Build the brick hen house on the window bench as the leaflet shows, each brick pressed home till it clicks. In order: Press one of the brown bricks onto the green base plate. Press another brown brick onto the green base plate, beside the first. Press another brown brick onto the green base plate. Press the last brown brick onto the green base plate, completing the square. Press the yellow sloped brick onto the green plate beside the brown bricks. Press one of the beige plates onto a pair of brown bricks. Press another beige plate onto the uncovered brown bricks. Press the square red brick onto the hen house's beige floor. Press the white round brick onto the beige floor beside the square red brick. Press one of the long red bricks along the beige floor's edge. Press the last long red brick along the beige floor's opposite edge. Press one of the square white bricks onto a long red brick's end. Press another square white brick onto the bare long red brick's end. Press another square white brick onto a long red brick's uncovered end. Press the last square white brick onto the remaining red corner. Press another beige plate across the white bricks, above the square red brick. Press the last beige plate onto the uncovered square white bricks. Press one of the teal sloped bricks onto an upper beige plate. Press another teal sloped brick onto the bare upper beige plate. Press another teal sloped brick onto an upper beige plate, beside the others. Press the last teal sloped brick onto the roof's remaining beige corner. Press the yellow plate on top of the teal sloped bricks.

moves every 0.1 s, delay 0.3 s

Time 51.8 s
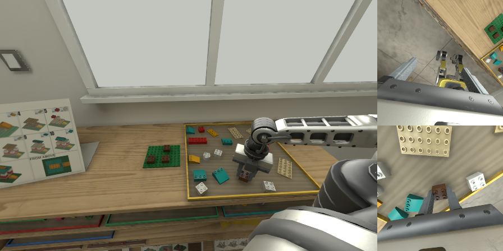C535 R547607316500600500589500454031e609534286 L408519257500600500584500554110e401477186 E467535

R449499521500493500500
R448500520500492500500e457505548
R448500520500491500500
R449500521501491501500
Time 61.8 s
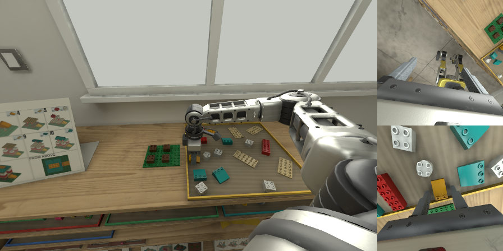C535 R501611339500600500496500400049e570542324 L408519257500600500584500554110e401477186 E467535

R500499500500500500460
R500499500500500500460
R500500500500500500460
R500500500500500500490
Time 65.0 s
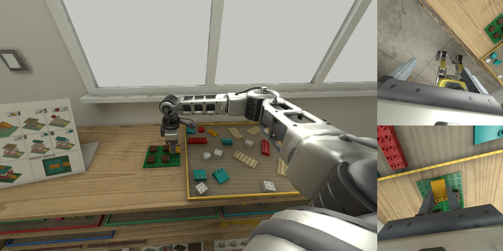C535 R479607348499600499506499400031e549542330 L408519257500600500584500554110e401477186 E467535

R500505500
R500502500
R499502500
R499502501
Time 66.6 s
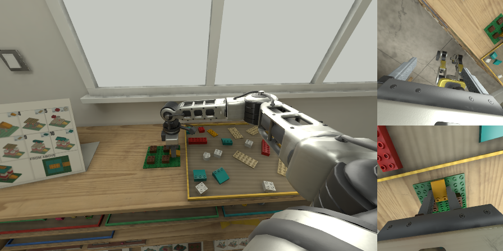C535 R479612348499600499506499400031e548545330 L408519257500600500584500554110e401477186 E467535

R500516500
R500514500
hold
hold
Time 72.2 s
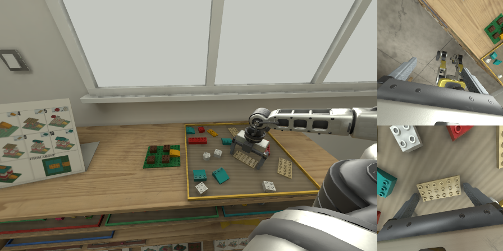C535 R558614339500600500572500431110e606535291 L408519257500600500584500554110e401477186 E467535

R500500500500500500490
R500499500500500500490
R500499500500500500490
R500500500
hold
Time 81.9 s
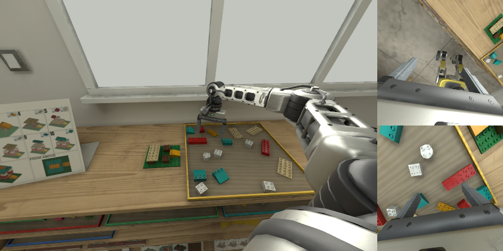C535 R525599368494599488412500547102e577538321 L408519257500600500584500554110e401477186 E467535

R529501511498532502500
R530501511499531502500
R531500511499531501500
R531500512500531501500
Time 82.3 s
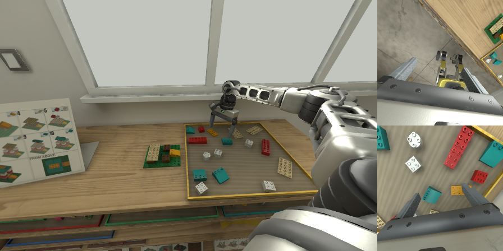C535 R538599373486599491444500583102e584538317 L408519257500600500584500554110e401477186 E467535

R532501512500531502500
R533501512500531502500
R534500513500532502500
R535500513500532502500
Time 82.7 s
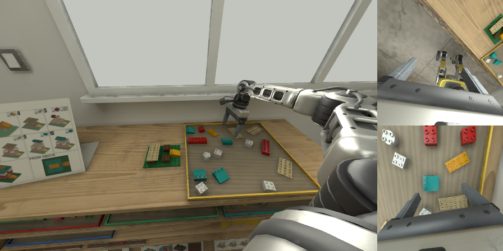C535 R552599378481598498488500599102e590538312 L408519257500600500584500554110e401477186 E467535

R536500514501531502500
R538501514501531501500
R540501515501531501500
R542501515501530502500
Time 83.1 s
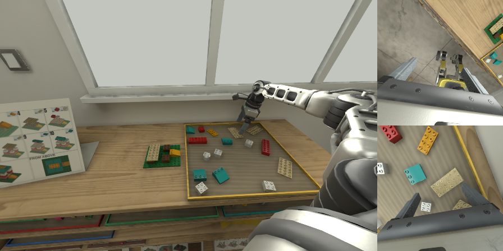C535 R568599383479597508535500594102e593538309 L408519257500600500584500554110e401477186 E467535

R540502514501527501500
R536503513501523501500
R526506510501517500500
R517509506501511500500
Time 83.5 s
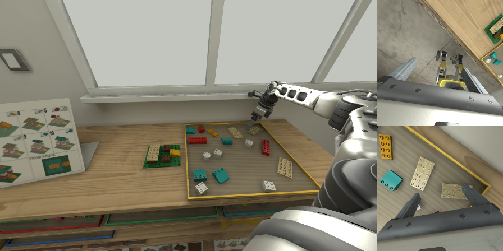C535 R585600389483597518573500569102e594538308 L408519257500600500584500554110e401477186 E467535

R508507503501505500500
hold
hold
hold
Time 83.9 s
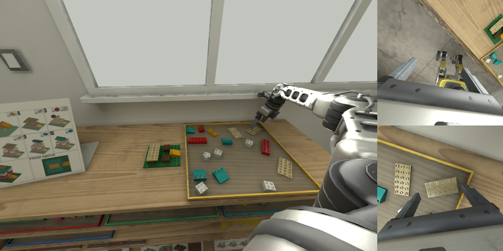C535 R594603392486597522584500554102e592539309 L408519257500600500584500554110e401477186 E467535

hold
R500507499500501500500
R500515498
R500519498
R500519500
R500515500
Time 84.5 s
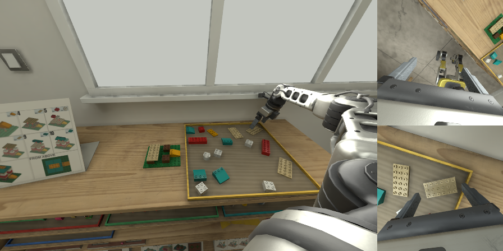C535 R594605392486597522585500553102e593540309 L408519257500600500584500554110e401477186 E467535

R500509500
R500504500
hold
hold
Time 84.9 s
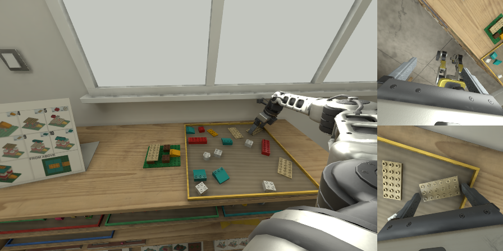C535 R594612392486597522585500553102e591542310 L408519257500600500584500554110e401477186 E467535

R500500500500500500460
R500500500500500500460
R500500500500500500460
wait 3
R500500500500500500460
R500500500500500500490
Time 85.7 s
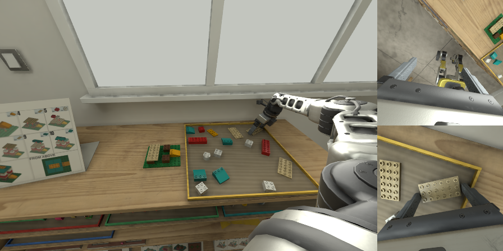C535 R594613392486597522585500553102e591542310 L408519257500600500584500554110e401477186 E467535

R500500500500500500490
R500500500500500500490
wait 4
R500491500
R498482500
R489477496500498500500
R479477492500496500500
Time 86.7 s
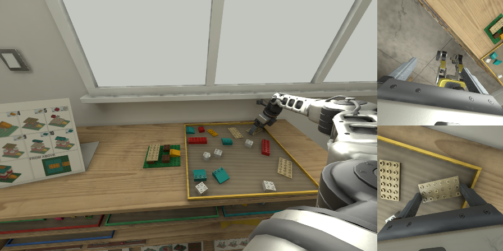C535 R594611392486597522585500553095e591541310 L408519257500600500584500554110e401477186 E467535

R467484488500494500500
R456493485499492500500
R450498483499490500500
R450499482500489500500
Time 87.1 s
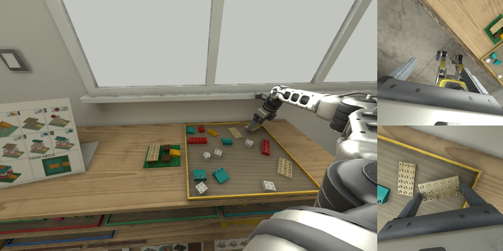C535 R585603389485597522582499558095e596538306 L408519257500600500584500554110e401477186 E467535

R450499481500488500500
R450499482500487501500
R449500482500486501500e495499507
R450500482499486500500e493499509
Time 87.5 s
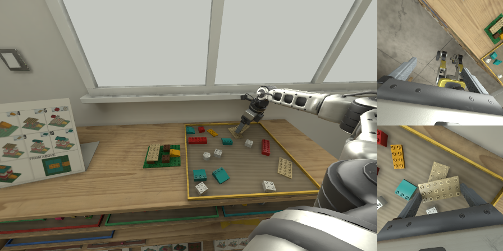C535 R563602381483597519571499570095e598537304 L408519257500600500584500554110e401477186 E467535

R450499482499486500500e491499511
R450499482500485500500
R450499482500485500500
R450500481500485500500
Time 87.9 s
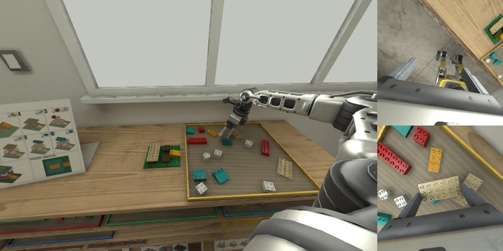C535 R541602373479597514555500584095e594538308 L408520257500600500584500554110e401477186 E467535

R450500481500485501500
R450500482500486501500
R450499482499486500500
R451499482499486500500
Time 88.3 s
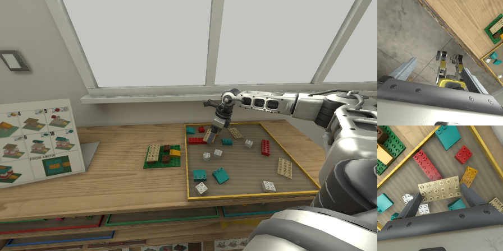C535 R519602365476597510534499594095e587539314 L408519257500600500584500554110e401477186 E467535

R451499482500487501500e470501517
R451499482500488500500e468500516
R451499482500489500500e465502515
R453500483500490500500e464502513
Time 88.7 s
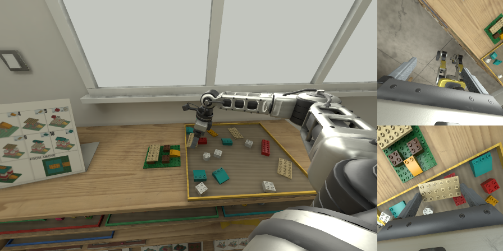C535 R497602358474597504514500599095e575541322 L408519257500600500584500554110e401477186 E467535

R458502485500491501500
R466503487500493501500
R477505491500495500500
R487507495501497500500
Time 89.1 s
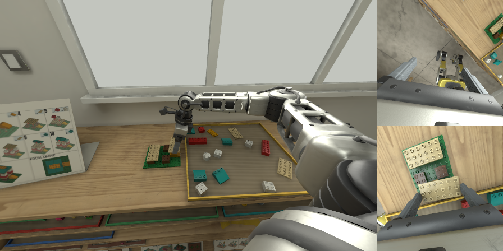C535 R477602351474597500499500600095e559541328 L408519257500600500584500554110e401477186 E467535

R494506498
R497503499
hold
hold
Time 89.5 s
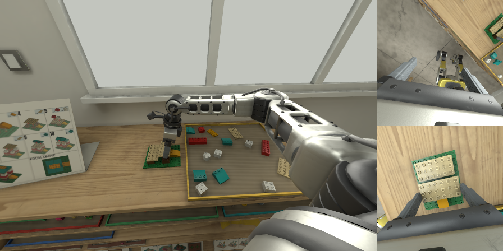C535 R470604348474597499493499600095e553543329 L408519257500600500584500554110e401477186 E467535

R500500500
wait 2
R500504499
R501508498500500499500
R501507499
R500504500
